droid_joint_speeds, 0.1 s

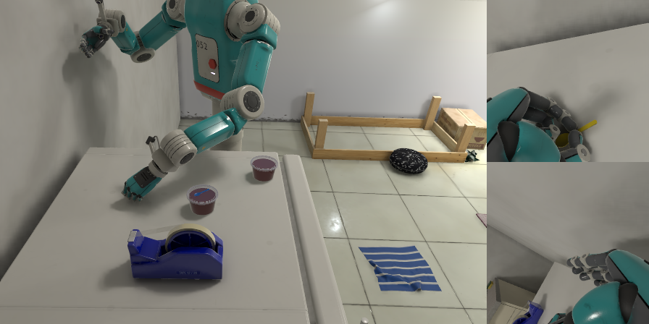R joints 21 46 -6 133 -118 48 -68, 355 -89 1129, 25 97 7, 91 -20 -37, 63, tips 10 -8 81, 14 69 82, 3 70 83, -8 70 80, -19 69 68. L joints 39 24 -20 54 59 -49 0, 452 165 850, -1 -47 -88, -100 -1 2, 0, tips 11 -24 71, 13 -34 72, 5 -29 46, -6 -27 41, -14 -26 37. Torso joints 409. Camera 790 805 1371, -63 -57 -53, -69 72 4

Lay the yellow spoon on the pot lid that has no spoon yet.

[-0.01, 0.00, 0.01, 0.02, 0.00, 0.00, 0.01, 0.00, 0.000, 0.000, 0.000, 0.000, 0.000, 0.000, 0.000, 0.000, 0.000, 0.000, 0.000, 0.000, 0.000, 0.000, 0.000, -0.05, 0.08, 0.00, 0.32, -0.10, -0.14, 0.26, 1.00, 0.011, 0.007, 0.002, 0.000, 0.000, 0.000, 0.000, -0.001, -0.011, 0.000, 0.000, 0.000, -0.001, -0.009, -0.007, 0.000]
